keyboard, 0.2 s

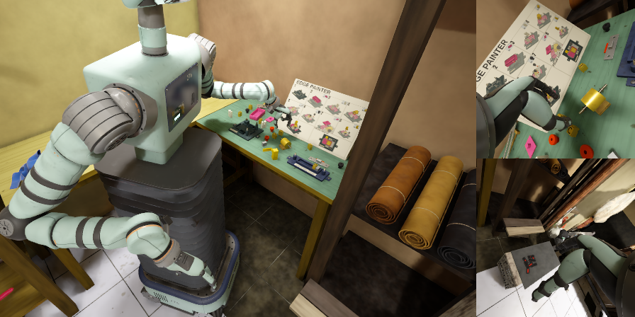R -110 659 308, 0 100 0, 95 0 -30, 81, tips 13 -10 103, 18 89 104, 3 90 105. L 203 633 1001, 1 100 -1, -95 1 -31, 28, tips 13 -11 104, 13 -67 105, 5 -36 62. Base. Camera 725, 0 64 77, 100 0 0

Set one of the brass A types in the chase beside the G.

L> a22 w42 q8
